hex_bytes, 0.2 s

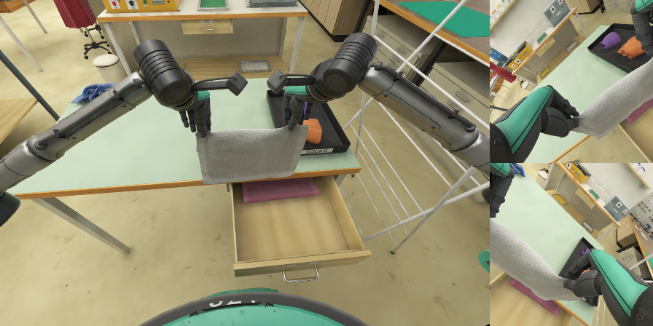R 116 337 396, 0 100 0, -22 0 98, 0, tips 16 39 125, 22 54 126, 6 52 126, -13 47 122, -28 49 110. L -97 338 375, 0 100 -1, -1 -1 -100, 0, tips 14 -36 125, 22 -50 126, 2 -49 126, -13 -47 122, -27 -49 109. Base. Head -6 49. Camera 1379, 0 78 62, 100 0 0

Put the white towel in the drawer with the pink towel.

800800800800800800FFF800800800800800800800800800800800800800800800800800800800800800FFF8008008008008008008008008008008008008008008008005A87FE800800
